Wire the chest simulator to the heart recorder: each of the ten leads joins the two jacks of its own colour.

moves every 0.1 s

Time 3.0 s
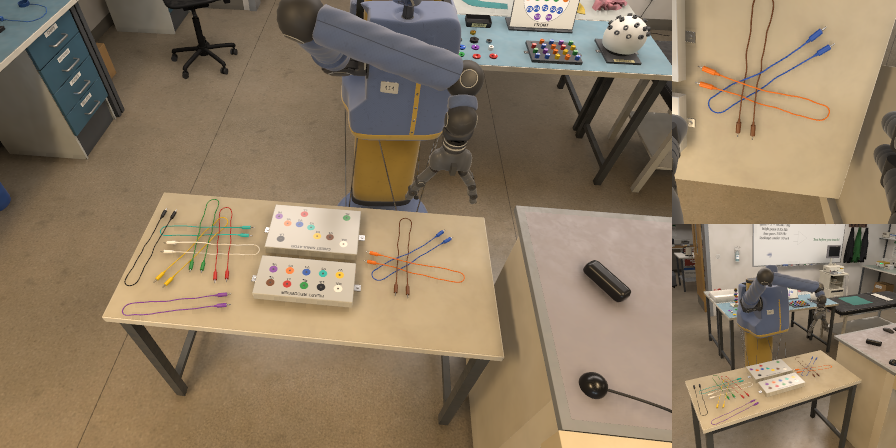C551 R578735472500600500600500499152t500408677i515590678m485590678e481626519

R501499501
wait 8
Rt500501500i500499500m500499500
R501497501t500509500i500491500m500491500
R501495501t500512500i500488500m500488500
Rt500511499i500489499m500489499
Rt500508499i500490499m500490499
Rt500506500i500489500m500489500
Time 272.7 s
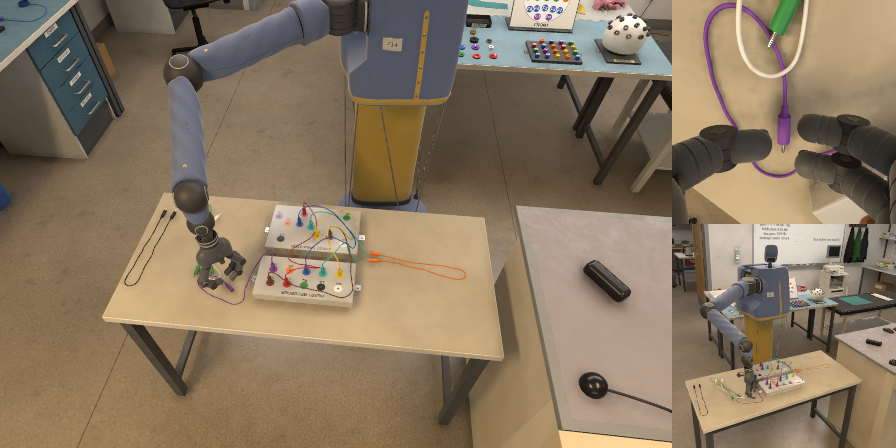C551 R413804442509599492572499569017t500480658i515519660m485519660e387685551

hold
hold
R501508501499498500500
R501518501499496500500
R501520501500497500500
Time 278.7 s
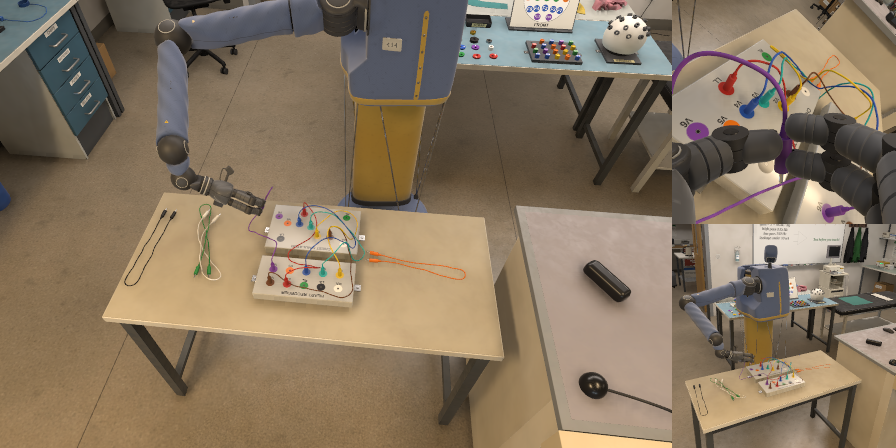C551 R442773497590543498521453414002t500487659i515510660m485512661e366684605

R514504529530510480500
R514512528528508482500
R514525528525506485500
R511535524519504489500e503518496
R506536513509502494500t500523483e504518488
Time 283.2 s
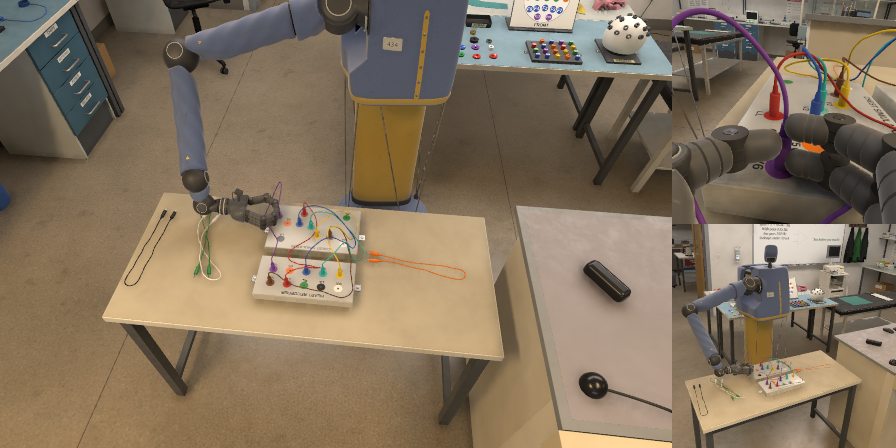C551 R450798511599513500500499400002t500487660i515510660m485512662e369699601

Rt500496498i500506499m500504497
Rt500493500i500509500m500507498
R499498502t500492500i500510501m500508499
R497497501t500495500i500506501m500505500
R494495501t500499500i500502501
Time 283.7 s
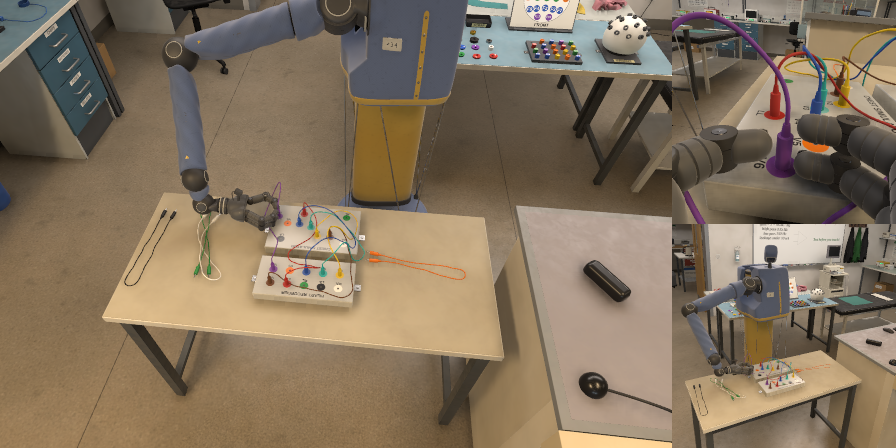C551 R449798511599514499500499400018t500479659i515519660m485519660e369698602

R492490501i500499500m500499500
R491483501i500499500
R494470500
R495460498499500501500
R488459490493499507500
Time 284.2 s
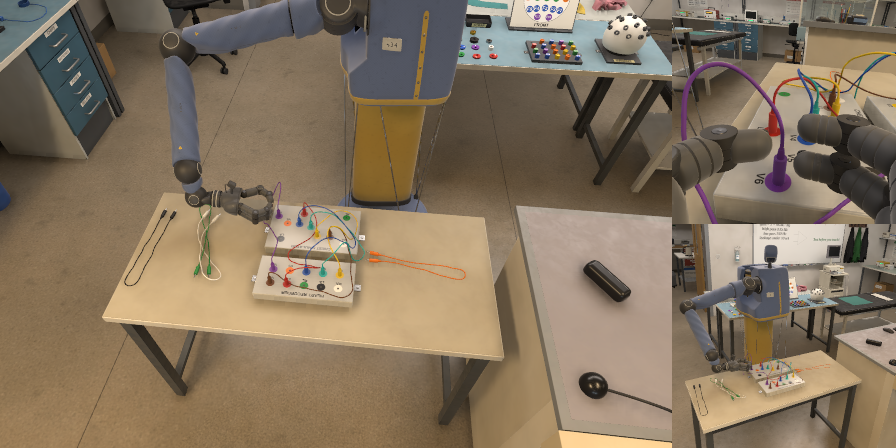C551 R445787510599514499499498400017t500480659i515519660m485518660e367691606

R479464482487498513500
R474473477483496517500
R475484478482494519500
R477492480481493520500
R475495479479491523500
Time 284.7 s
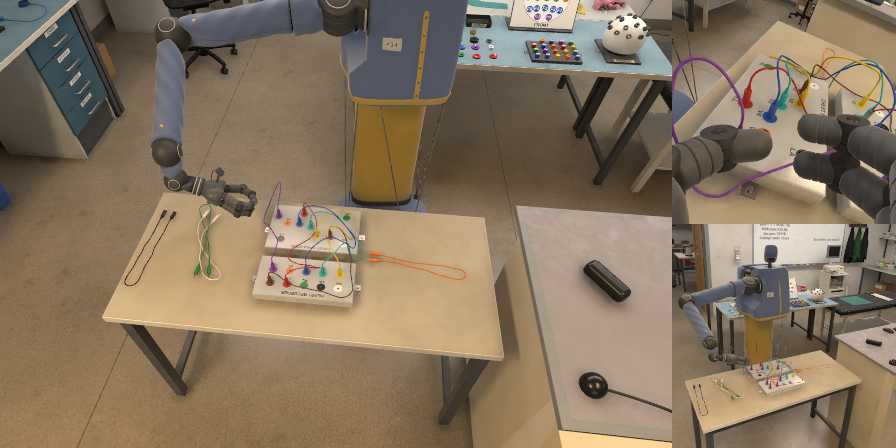C551 R432776500591542497511470405016t500480659i515519660m485518660e366683606

R470495475476487527500
R467495470475483531500
R466495468476480533500
R466496468478477534500
R466496469481475534500
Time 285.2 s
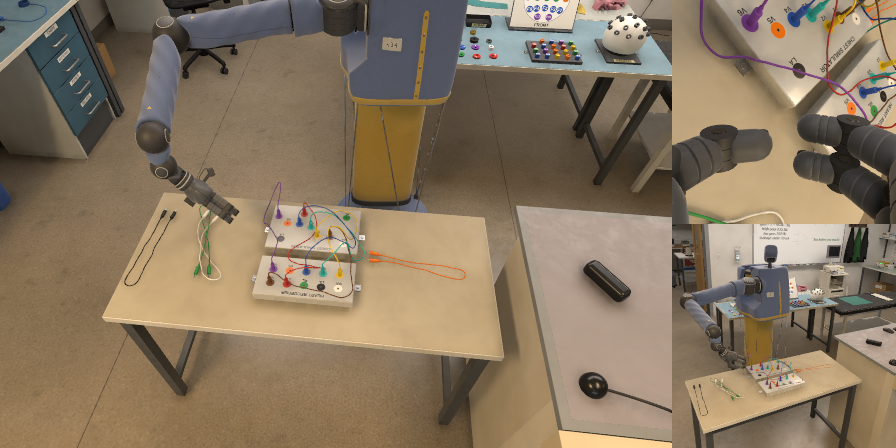C551 R414776484559580494558452435016t500480659i515519660m485518660e367679598

R467499468483474535500
R467504468486473535500
R467514468490473534500
R466525468494475531500
R468535470496481524500
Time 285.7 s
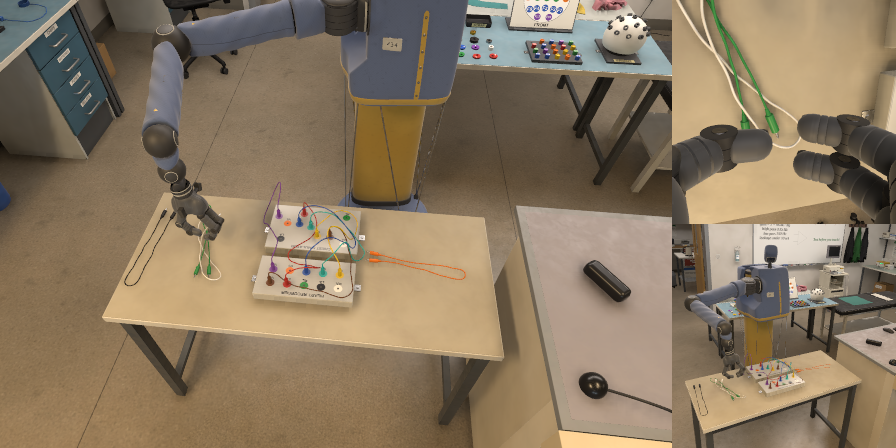C551 R394782467510599490598488482016t500480659i515519660m485518660e372679582

R473543475498490514500
R481545484
R491540493
R498529499
R502514501
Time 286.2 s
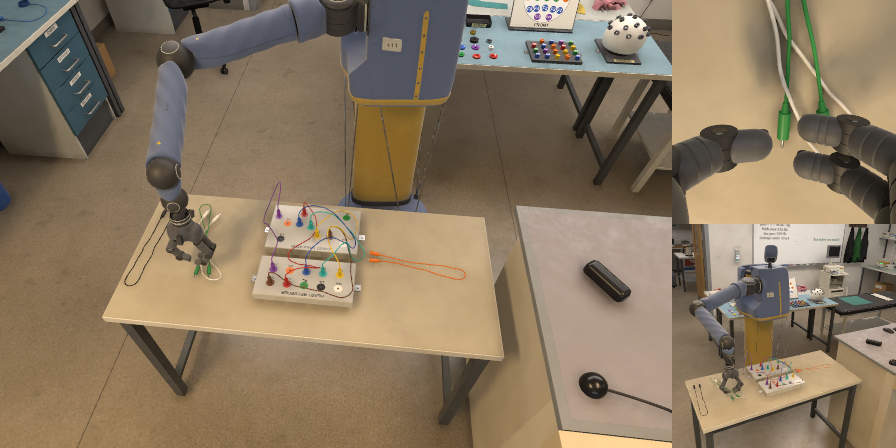C551 R385801459500599489600499491016t500480659i515519660m485518660e376686573

hold
R501499501499500501500
R501499501
hold
R501502500503500500500
